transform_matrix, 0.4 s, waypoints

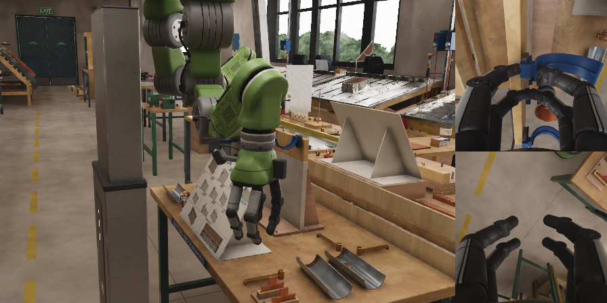R 30 -590 337, 0 0 -100, 82 57 0, 33, tips 18 -24 146, 18 25 147, -18 24 147, -18 -24 146. L 509 474 370, 5 0 -100, -100 -1 -5, 20, tips 18 16 146, 18 -20 146, -18 -5 141, -18 4 140. Base. Camera -300 -1245 647, 38 90 -22, 92 -38 2
right matrix: -0.572 0.820 -0.001 0.030 0.820 0.572 -0.003 -0.590 -0.002 -0.002 -1.000 0.337; gripper: 0.033; thumb: 0.018 -0.024 0.146; index: 0.018 0.025 0.147; middle: -0.018 0.024 0.147; ring: -0.018 -0.024 0.146
left matrix: 0.009 -0.998 0.055 0.509 -1.000 -0.009 0.002 0.474 -0.002 -0.055 -0.998 0.370; gripper: 0.020; thumb: 0.018 0.016 0.146; index: 0.018 -0.020 0.146; middle: -0.018 -0.005 0.141; ring: -0.018 0.004 0.140
base: 0.000 0.000 0.000

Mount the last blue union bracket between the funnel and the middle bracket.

right matrix: -0.573 0.820 0.000 0.030 0.820 0.573 -0.003 -0.591 -0.003 -0.001 -1.000 0.337; gripper: 0.034; thumb: 0.018 -0.025 0.146; index: 0.018 0.024 0.146; ring: -0.018 -0.023 0.146
left matrix: 0.009 -0.998 0.055 0.509 -1.000 -0.009 0.003 0.474 -0.002 -0.055 -0.998 0.361; gripper: 0.005; thumb: 0.018 -0.021 0.123; index: 0.019 0.034 0.105; middle: -0.018 0.031 0.112; ring: -0.018 -0.031 0.113
